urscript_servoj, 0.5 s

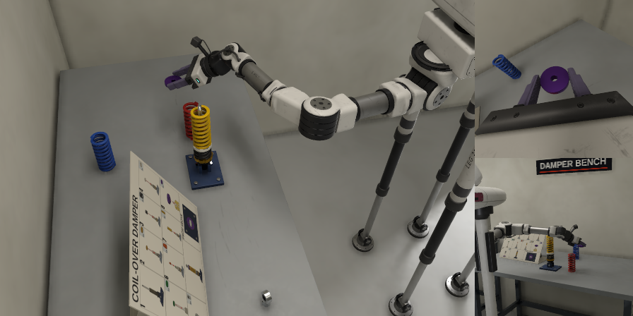R joints -16 96 94 94 141 54 -72, 874 -373 975, 77 -41 -50, -47 -88 0, 54. Torso joints 599. Base. Camera 1057 861 1937, -20 -65 -73, -95 30 0
servoj([-0.2709, 1.6707, 1.6471, 1.6417, 2.4529, 0.9338, -1.2593])
rq_move(130)
set_torso([0.599])
set_base([0.000, 0.000, 0.0000])

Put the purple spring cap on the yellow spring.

servoj([-0.5215, 1.7850, 1.5333, 1.8535, 2.3232, 1.0364, -1.2566])
rq_move(153)
set_torso([0.601])
